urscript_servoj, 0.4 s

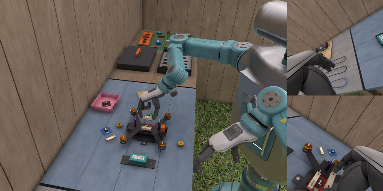R joints 93 57 -89 129 43 -85 105, 509 -217 97, 10 18 -98, 90 -44 1, 24, tips 15 20 124, 15 73 125, 7 44 65. L joints 93 50 -55 140 69 -109 78, 425 187 227, 0 0 -100, -100 0 0, 96, tips 15 12 123, 21 -106 124, 4 -106 125. Torso joints 227. Base. Camera 737 564 744, -22 -80 -55, -97 25 1
servoj([1.6176, 0.9868, -1.5546, 2.2522, 0.7541, -1.4767, 1.8379]) # right
rq_move(192) # right
set_thumb([0.015, 0.020, 0.124]) # right
set_index([0.015, 0.073, 0.125]) # right
set_middle([0.007, 0.044, 0.065]) # right
servoj([1.6162, 0.8767, -0.9613, 2.4481, 1.2107, -1.8961, 1.3585]) # left
rq_move(0) # left
set_thumb([0.015, 0.012, 0.123]) # left
set_index([0.021, -0.106, 0.124]) # left
set_middle([0.004, -0.106, 0.125]) # left
set_torso([0.227])
set_base([0.000, 0.000, 0.0000])

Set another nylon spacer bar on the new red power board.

servoj([1.6243, 0.9814, -1.5917, 2.2463, 0.7357, -1.4605, 1.8607]) # right
rq_move(233) # right
set_thumb([0.015, 0.027, 0.123]) # right
set_index([0.016, 0.066, 0.125]) # right
set_middle([0.007, 0.045, 0.065]) # right
servoj([1.6150, 0.8770, -0.9621, 2.4481, 1.2093, -1.8952, 1.3582]) # left
